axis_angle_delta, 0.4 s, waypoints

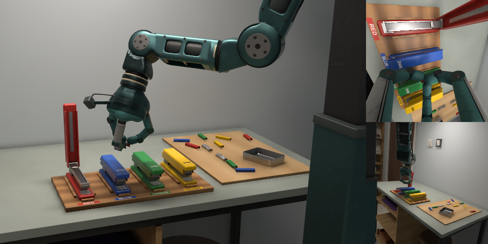R 364 333 113, 37 1 -93, 76 -58 29, 7, tips 0 -15 137, 3 2 135, -14 8 137. Base. Camera -759 659 473, 89 -38 -25, -39 -92 3

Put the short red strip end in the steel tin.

position: 4.1 -15.0 -0.5; rotation: -0.45 -0.11 0.89 19.0; gripper: 0.4; thumb: 0.0 0.1 -0.1; index: 0.0 0.0 0.0; middle: 0.2 -0.1 -0.1
base: 0.0 0.0 0.0
